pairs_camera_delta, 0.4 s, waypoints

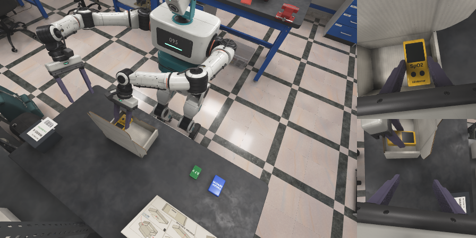R -453 -111 788, 14 81 57, -66 51 -55, 86. L -290 23 864, -26 78 58, -87 -44 21, 55. Base. Camera 847, 6 -52 -85

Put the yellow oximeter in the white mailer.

R: position x=+0 y=+0 z=+0 | L: position x=-4 y=+32 z=+47 rotation rx=-0.1 ry=+0.0 rz=+0.0 grip=+15 | base forward=+0 left=+0 turn_left=+0.0
